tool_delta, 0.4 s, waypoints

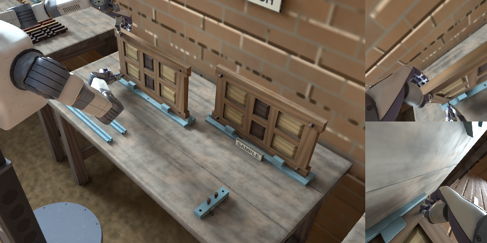R -313 1049 1524, 70 23 68, -70 43 57, 0, tips 16 41 124, 24 53 126, 6 56 126, -10 41 60, -22 40 55. L -263 814 1542, -1 100 -3, -73 -3 -69, 21, tips 15 -27 124, 21 -64 126, 4 -64 126, -12 -64 122, -28 -62 109. Base. Camera 1098, 0 66 75, 100 -1 0

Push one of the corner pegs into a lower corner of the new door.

R496490530503499499500t500508497i499496499m500495498r500500500l500499500 L501496503500500500485t500484496i500506498m500503500r500502500l500502499 B500500500
